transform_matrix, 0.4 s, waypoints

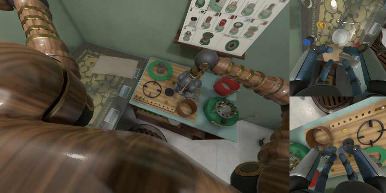R 475 -96 974, 1 1 -100, 89 45 1, 18, tips 0 -18 179, 19 0 179, 0 19 179, -19 0 179. L -7 733 1210, 0 0 -100, 88 -47 0, 50, tips 0 35 179, 35 0 178, 0 -35 178, -34 0 178. Base. Camera 91 25 1557, 39 16 -91, 37 -93 0
right matrix: -0.451 0.892 0.013 0.475 0.893 0.451 0.006 -0.096 -0.001 0.014 -1.000 0.974; gripper: 0.018; thumb: 0.000 -0.018 0.179; index: 0.019 0.000 0.179; middle: 0.000 0.019 0.179; ring: -0.019 0.000 0.179
left matrix: 0.466 0.885 0.000 -0.007 0.885 -0.466 0.001 0.733 0.001 0.000 -1.000 1.210; gripper: 0.050; thumb: 0.000 0.035 0.179; index: 0.035 0.000 0.178; middle: 0.000 -0.035 0.178; ring: -0.034 0.000 0.178
base: 0.000 0.000 0.000

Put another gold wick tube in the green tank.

right matrix: -0.511 0.859 0.008 0.427 0.859 0.511 0.009 0.043 0.004 0.011 -1.000 0.926; middle: 0.000 0.020 0.179
left matrix: 0.466 0.885 0.001 -0.007 0.885 -0.466 0.000 0.733 0.000 0.001 -1.000 1.210; gripper: 0.051; index: 0.035 0.000 0.179; middle: 0.000 -0.035 0.179; ring: -0.035 0.000 0.179
